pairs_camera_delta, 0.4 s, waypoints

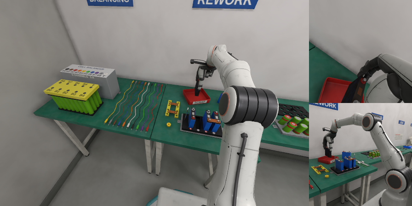R 329 -148 889, 0 74 67, 23 -66 72, 94, tips 22 5 177, 34 120 178, 9 120 178, -14 60 80, -31 60 72. Base. Camera 626, 0 -74 -67

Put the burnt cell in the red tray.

position x=+0 y=+24 z=+22 grip=-15 thumb thumb_x=+2 thumb_y=+34 thumb_z=-2 index index_x=-1 index_y=-16 index_z=-1 middle middle_x=+0 middle_y=-16 middle_z=-3 ring ring_x=+0 ring_y=+0 ring_z=+0 little little_x=+1 little_y=+0 little_z=+0
